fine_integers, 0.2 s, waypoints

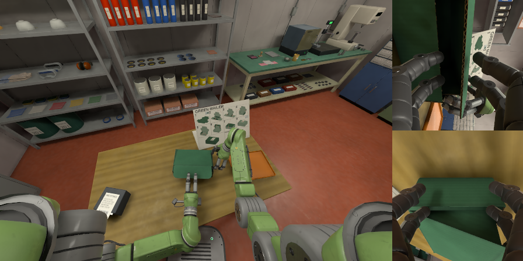R 501 -113 88, 1 28 -96, -100 -1 -1, 82, tips 18 -49 147, 18 49 147, -18 49 146, -18 -49 146. L 378 29 117, 100 -1 -9, 9 -1 100, 37, tips 19 27 147, 18 -26 146, -18 -26 146, -18 26 146. Base. Camera 105 2 823, 66 1 -75, 2 -100 0
50084,-11341,8840,-20793,20479,2903,8164,1803,-4902,14693,1842,4862,14669,-1842,4913,14597,-1842,-4893,14644,37799,2878,11652,12804,12651,11660,3663,1862,2673,14659,1842,-2590,14629,-1842,-2593,14643,-1842,2628,14635,0,0,0

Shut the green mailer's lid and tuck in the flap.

49571,-11372,7048,-21001,20673,2750,8185,1806,-4842,14690,1842,4835,14666,-1842,4794,14771,-1842,-4328,14817,38601,2897,11728,12844,12671,11625,3676,1817,2656,14654,1842,-2618,14635,-1842,-2682,14654,-1842,2625,14647,6,-6,-2
